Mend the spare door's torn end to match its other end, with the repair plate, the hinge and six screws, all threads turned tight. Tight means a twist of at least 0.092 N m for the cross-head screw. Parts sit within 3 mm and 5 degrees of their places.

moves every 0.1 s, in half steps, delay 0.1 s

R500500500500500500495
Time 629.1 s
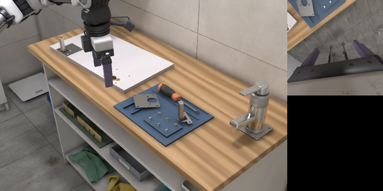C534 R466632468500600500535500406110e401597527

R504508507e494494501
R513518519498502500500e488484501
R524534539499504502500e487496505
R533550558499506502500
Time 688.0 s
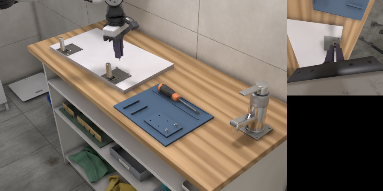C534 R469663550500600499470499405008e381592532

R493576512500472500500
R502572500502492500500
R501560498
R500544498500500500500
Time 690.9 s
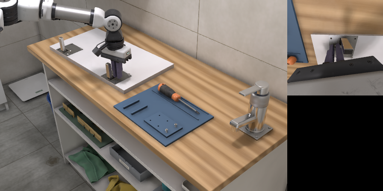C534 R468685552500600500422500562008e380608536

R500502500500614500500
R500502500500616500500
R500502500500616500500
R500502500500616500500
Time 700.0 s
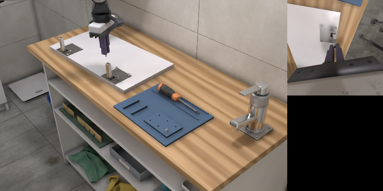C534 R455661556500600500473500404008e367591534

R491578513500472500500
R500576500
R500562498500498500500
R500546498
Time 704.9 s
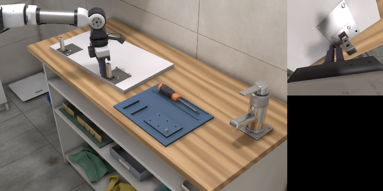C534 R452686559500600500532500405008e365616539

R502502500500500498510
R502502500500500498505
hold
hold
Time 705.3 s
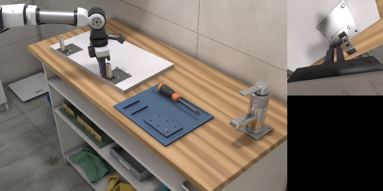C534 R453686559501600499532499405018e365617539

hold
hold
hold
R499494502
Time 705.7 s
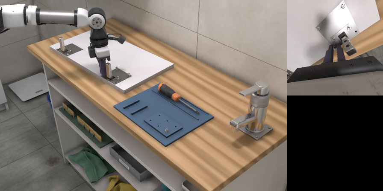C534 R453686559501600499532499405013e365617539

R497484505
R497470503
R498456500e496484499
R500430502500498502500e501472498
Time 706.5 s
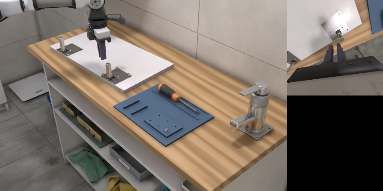C534 R457663552500600500548500412013e368605538

R573494394500442500500
R574504389498436500500
R575506387498428500500
R575506387500420500500
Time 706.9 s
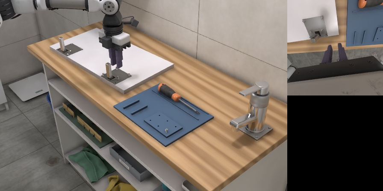C534 R473663528500600500583500444020e383602534

R576506389500412500500
R574504389500408498500
R574506389500406498500
R575506387498406499500
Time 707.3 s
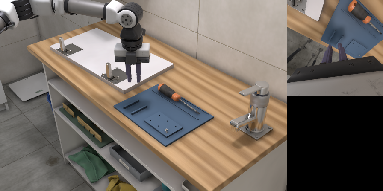C534 R490664504500600500600500507020e402600527

R576506389498406500500e590488439
R572508392500412500500
R569512396500418498500
R556534416500426498500
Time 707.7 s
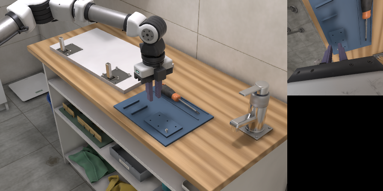C534 R506666481500600500574500567020e421599513

R539558439500434500500
R521568466500442500500
R509564487500450498500
R502548500500462498500
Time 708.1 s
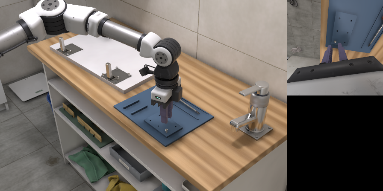C534 R511677472500600500542501591020e429603506

R500534500500474500500
R500518500
hold
R500500500500500498500
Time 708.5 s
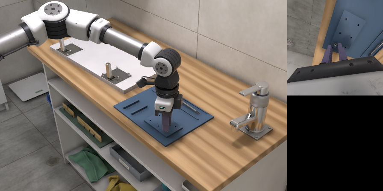C534 R511684472500600500527500596020e430606506

hold
hold
R499508502
R499514502
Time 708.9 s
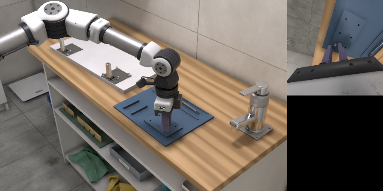C534 R511684472501600500527500596020e429606506

R499514502
R500510500
hold
hold
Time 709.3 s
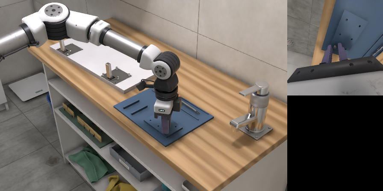C534 R511687472500600499527500596020e430608506

R500500500500500500480
hold
hold
hold
hold
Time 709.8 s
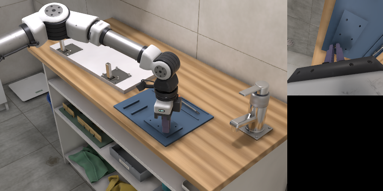C534 R511687472501600500527500596008e430608506

hold
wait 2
R500482500
R500460500500494500500
R500436502500472500500
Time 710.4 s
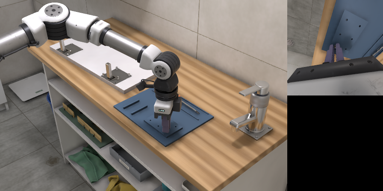C534 R511685472501600499527500596008e429607507

R497418505500448500500
R484410527500434502500
R468412553500428502500
R452442580498424500500
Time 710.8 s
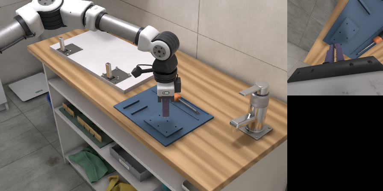C534 R509667476500600500487500599008e423594509

R439474597498420500500e426482559
R436490606498416500500e422510567
R434494607500412502500e420508559
R434494607500412502500e423494546
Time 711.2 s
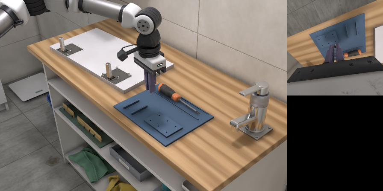C534 R496660497501600499432501574008e406592522

R434494607500412500500e422502544
R434494607500414500500e423508539
R434496607499416502500e427498528
R436494606499422502500
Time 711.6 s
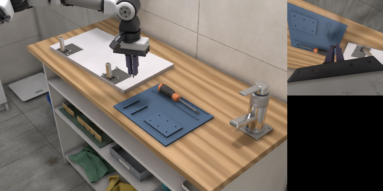C534 R481659520501600500402501517008e389592530

R436498606500426500500e435508522
R441518595500430500500e442522523
R451544578500436500500e459526518
R472566546500458502500
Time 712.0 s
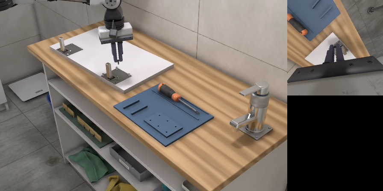C534 R469660539501600499405500469008e379594533

R491578515500482502500
R500574500502494500500
R501562498
R500544500
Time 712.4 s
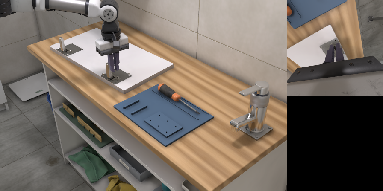C534 R466675545500600499413500450008e377600535

R500530500
R500516500
hold
hold
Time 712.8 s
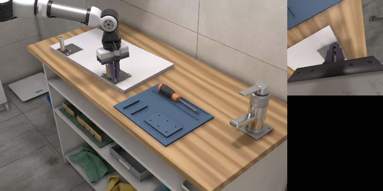C534 R466682545501600500413500450008e378604536

hold
R500502500
R500506500
R500508500
R500508500500494500500
R500506500500466500500
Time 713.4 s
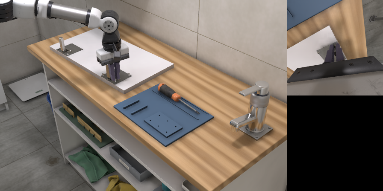C534 R466683545501600500413500450008e378604536

R500504500500434500500
R500502500500418500500
R500500500498416500500
R500500500498416500500
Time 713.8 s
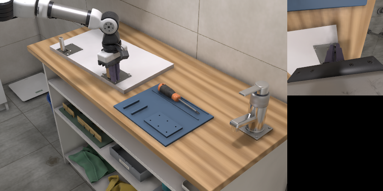C534 R466685545501600500447500415008e379602535

R500502500500420500500e511478493
R500504500500450500500
R500506500500482500500e507490496
hold
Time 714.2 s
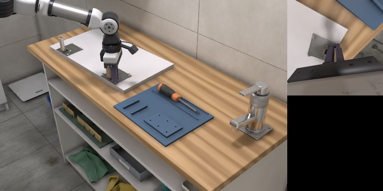C534 R466685545501600500490500400008e380599534

hold
R500502500500550500500
R500502500500600500500
R500502500500618500500
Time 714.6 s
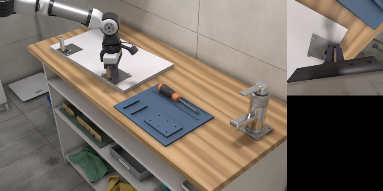C534 R466685545500600500477500403008e380599534

R500502500500620500500
R500502498500620500500
R500502498500620498500
R500502498500620498500
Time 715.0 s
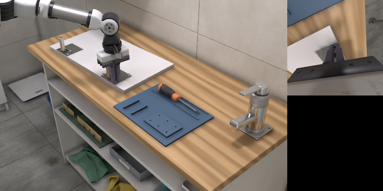C534 R466685545500600500406500466008e378604536

R500502500500620500500
R500502500500620500500
R500502500500618500500
R500502500500618498500
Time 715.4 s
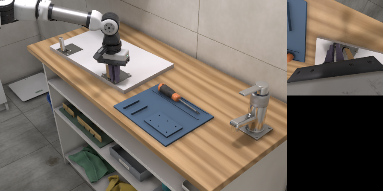C534 R465685545500600500409500542008e378607536

R500502500500620498500
R500502500500620500500
R500502500500618500500
R500502500500618500500
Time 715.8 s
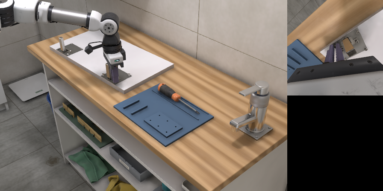C534 R465685545500600500487500599008e377610537

R500502500500618498500
R500502500500620498500
R500502500500620500500
R500502500502618500500
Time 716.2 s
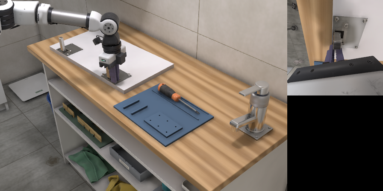C534 R465686545501600499568500573008e376613537

R500502500502618500500
R502502500500620500500
R502502500500620500500
R502502500500618500500
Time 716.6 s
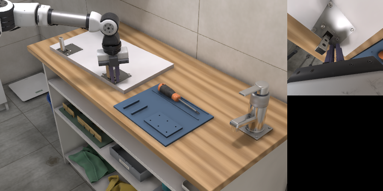C534 R465686545500600500600500504008e376614538

R502502500500618500500
R502502500500620500500
R502502500502614500500
R502502500502582500500
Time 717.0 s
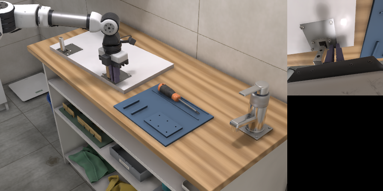C534 R466686545500600499566499425008e376616538

R502502500500548500500
R502502500500522500500
hold
R502502500500500498500
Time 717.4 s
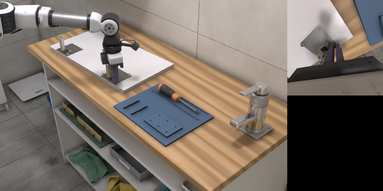C534 R466686545500600500529500404007e376616538

hold
R502502500500498500510
R502502500500498500505
hold
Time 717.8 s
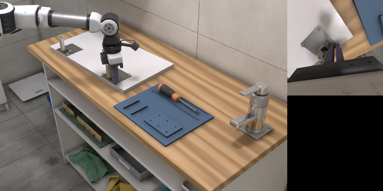C534 R466686545500600500529500404008e376616538

hold
hold
hold
R500498500
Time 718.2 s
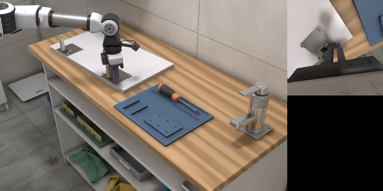C534 R466686545500600500529500404013e376616538

R501492498
R503484497
R501472498
R500456500
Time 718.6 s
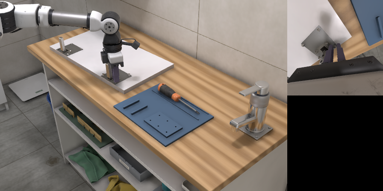C534 R466684545500600500529500404013e376615538

R500430500500498498500
R508414498495488497538
R542420486484456494500
R583442469472424488500
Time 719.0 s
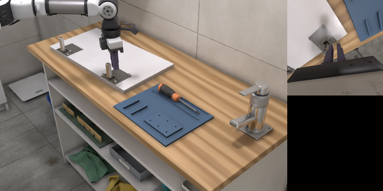C534 R470666544504600495543494410013e378608537

R611474458467410490500
R625498455461408493500
R627510454458410496500
R621516456455412501500
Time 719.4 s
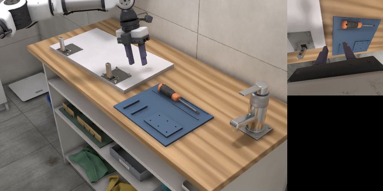C534 R492663536517596477584474453051e390611534

R602530463452414506500
R581546470447416509500
R551554479444418514500
R528554487442424516500
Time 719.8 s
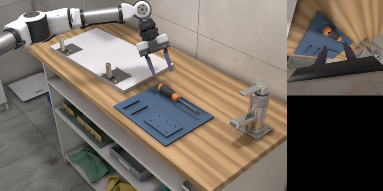C534 R512670528533585458594475523051e406621528

R511544495450438516500
R503532497464458513500
R501516498481478507500
R500506500
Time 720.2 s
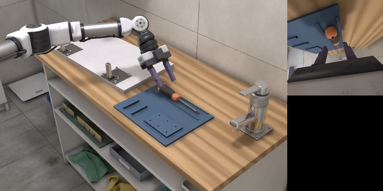C534 R515679527543573447578500563051e404632528

hold
hold
hold
R502508500
R502516500500500500497
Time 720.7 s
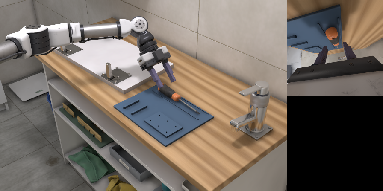C534 R515679527543573447577500563051e404632528

R502526500
R502530500
R500528500
R500522500
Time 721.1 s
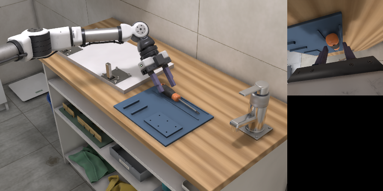C534 R515685527543573447577500563048e405635527

R500514500
R500508500
hold
R500502500
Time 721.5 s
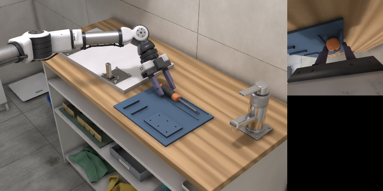C534 R515687527543573447577500563048e405636526

R500500500500500500497
hold
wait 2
R500500500500500500497
hold
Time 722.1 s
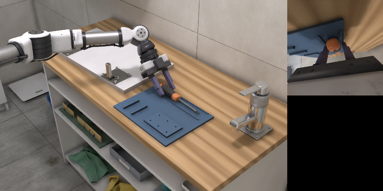C534 R515687527543573447577500563042e405636526

R500500500500500500497
hold
R500500500500500500497
hold
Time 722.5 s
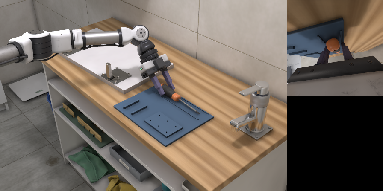C534 R515687527543573447577500563036e405636526

R500500500500500500497
hold
R500500500500500500497
hold
R500500500500500500497
R500500500500500500497
hold
R500500500500500500497
hold
R500496500
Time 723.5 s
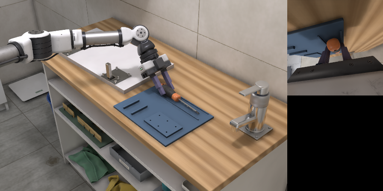C534 R515687527543573447577500563033e405636526

R498476500502500501500
R494450499508500506500
R471428499515500513500
R446420497521500518500
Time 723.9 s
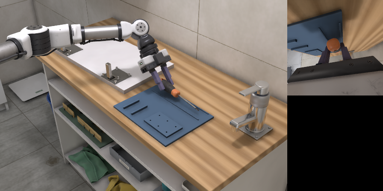C534 R514680527541577450577500563033e404632527

R427430495526500520500
R420444491526500522500
R419452489526500522497
R421454488527500524500
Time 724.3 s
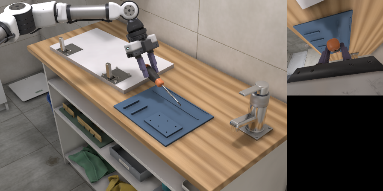C534 R498666525528590467577500564033e393615533

R424458484527500524500
R432466482526502522500
R448480480526502522500
R466494479526500522500e515444478
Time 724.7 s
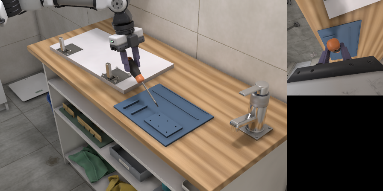C534 R482658521510599489577500563033e386596532

R487504481519500518500
R499508486513500511500
R503506495
hold
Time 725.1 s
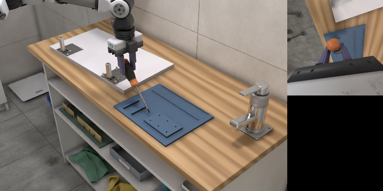C534 R480659518501600500577500564033e390591529

R500500500
hold
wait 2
R502506493
R505510488
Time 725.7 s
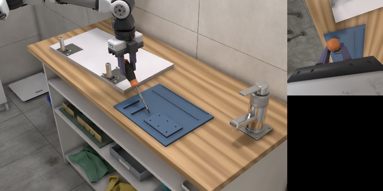C534 R480659518501600499577500564033e390591529

R508510490
R506504492
R506494492
R510486489
